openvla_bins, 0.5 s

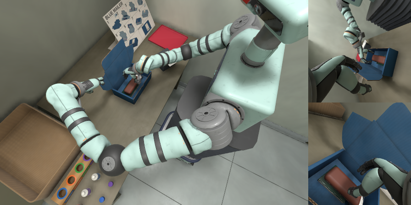R -142 -141 854, -5 42 91, -89 -42 15, 48, tips 13 9 105, 18 69 105, 3 70 105. L -272 -72 673, -18 3 98, -74 66 -15, 48, tips 13 -9 105, 18 -69 106, 3 -70 105. Base. Camera 1574, 5 -42 -91

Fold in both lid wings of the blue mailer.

139 90 96 142 92 78 153 128 123 128 128 131 128 128 128 128 128 128 128 128 128 128 151 128 128 128 128 128 128 128 128 128 128 128 128
